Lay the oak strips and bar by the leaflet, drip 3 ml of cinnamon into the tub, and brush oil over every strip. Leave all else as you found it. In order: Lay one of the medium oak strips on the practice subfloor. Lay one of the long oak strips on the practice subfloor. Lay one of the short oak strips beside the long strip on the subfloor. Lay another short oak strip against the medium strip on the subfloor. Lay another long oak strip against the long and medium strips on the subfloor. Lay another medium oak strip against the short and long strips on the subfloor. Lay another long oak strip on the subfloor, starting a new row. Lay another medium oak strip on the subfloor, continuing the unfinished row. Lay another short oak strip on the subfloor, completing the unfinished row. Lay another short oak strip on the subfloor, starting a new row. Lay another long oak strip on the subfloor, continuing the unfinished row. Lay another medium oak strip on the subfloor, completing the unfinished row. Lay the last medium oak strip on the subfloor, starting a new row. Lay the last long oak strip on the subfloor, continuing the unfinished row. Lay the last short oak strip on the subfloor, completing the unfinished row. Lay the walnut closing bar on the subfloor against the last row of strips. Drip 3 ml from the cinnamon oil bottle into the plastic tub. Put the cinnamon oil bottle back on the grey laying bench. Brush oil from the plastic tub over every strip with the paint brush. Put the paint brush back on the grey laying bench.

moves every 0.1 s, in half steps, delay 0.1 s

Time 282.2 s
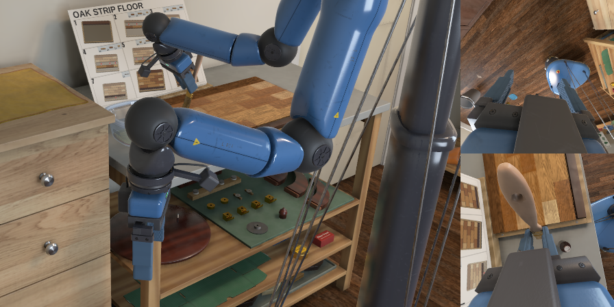C527 R481673683535584541567508427022e537626635 L480662462500600500506500600094e542629506

R403462475489486506500
R380488465484482502500
R380506463480480501500
R403538471482484501500
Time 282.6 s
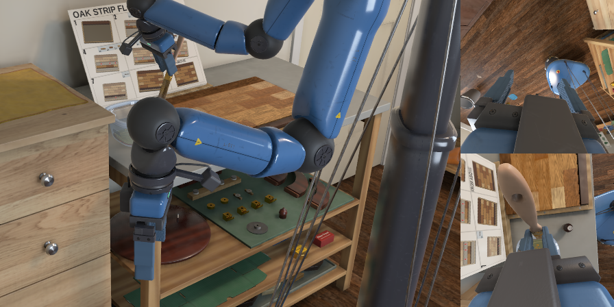C527 R463662678527588538574506433022e524621636 L480662462500600500506500600094e542629506

R434570480488490502500
R469590489493494503500
R492596497
R502586500
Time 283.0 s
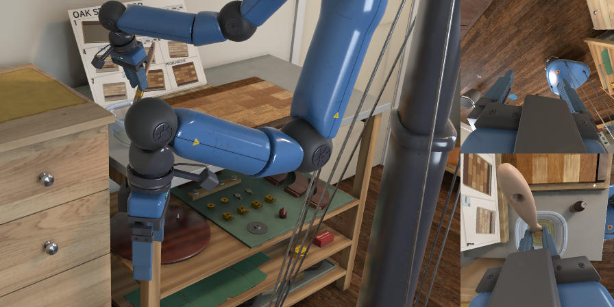C527 R448676673525591532579500439022e511612637 L480662462500600500506500600094e542629506

R502566500
R500536502
hold
hold
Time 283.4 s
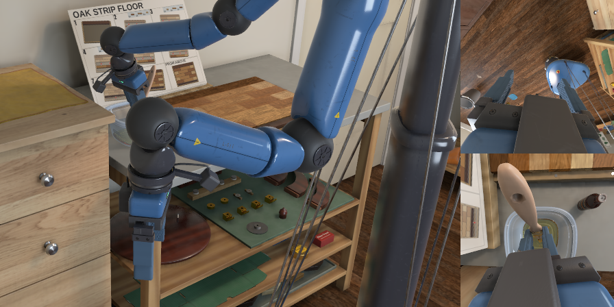C527 R448690673524592532579500439022e507609638 L480662462500600500506500600094e542629506

hold
hold
hold
R500468500
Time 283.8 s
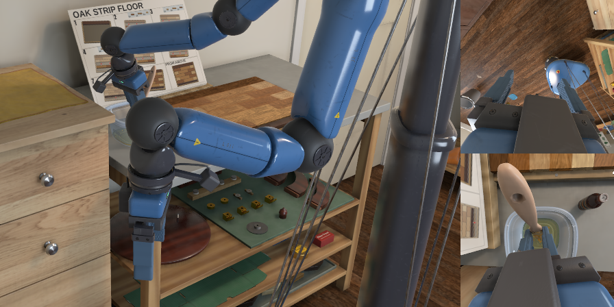C527 R448690673524592532579501439022e507609638 L480662462500600500506500600094e542629506

R500432500
R502408498
R508400499500502498500
R540410506506506499500
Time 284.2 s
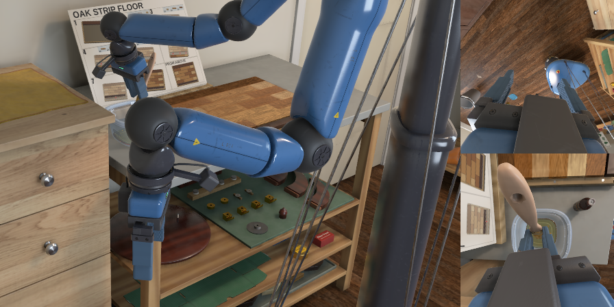C527 R448678673523592532579501439022e512613637 L480662462500600500506500600094e542629506

R579432514514512500500
R610462519520516501500
R627488519522518501500
R629512520518518499500
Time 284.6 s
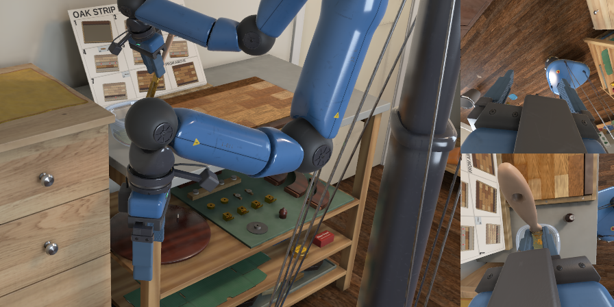C527 R462662676524589538575508434022e525621635 L480662462500600500506500600094e542629506

R617534516515516494500
R576568508504512486500
R531594499493506481500
R505586495491500480500
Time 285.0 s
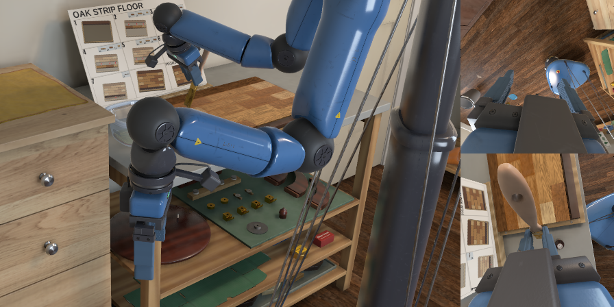C527 R486670679532584543567512427022e543628632 L481662462500600500506500600094e542629506

R502562500492500487500
R523532520497500493500
R549506540501500496500
R567496555503500496500
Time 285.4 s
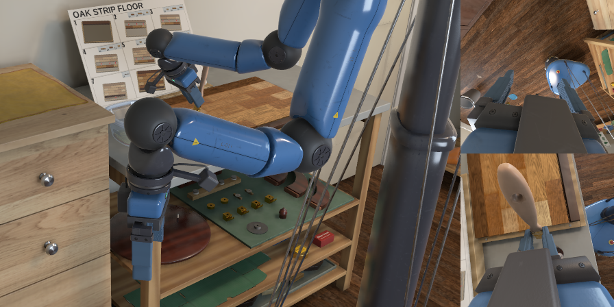C527 R488685680542582538567500426022e540627634 L480662462500600500506500600094e542629506

R577496566507500495500
R588498576507500491500
R594500585507500491500
R598500590509498491500
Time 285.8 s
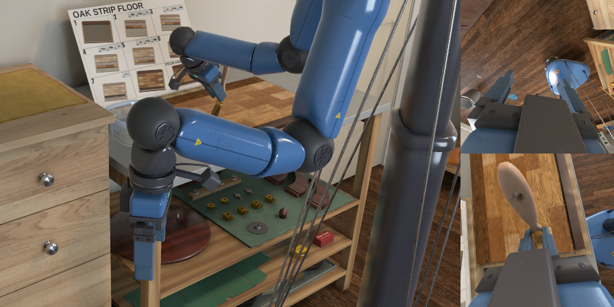C527 R505684695545579541567500426022e549629634 L480662462500600500506500600094e542629506

R599500592509498491500
R602500590509500491500
R602500590509500491500
R602500590507500491500
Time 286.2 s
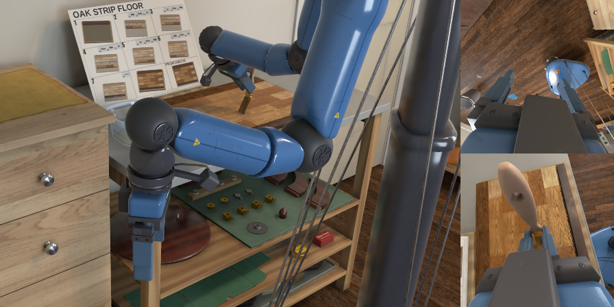C527 R527684715549574545567500426022e556630634 L480662462500600500506500600094e542629506

R599500592507500491500
R599500592509500491500
R599500592509498491500
R598500590507498491500
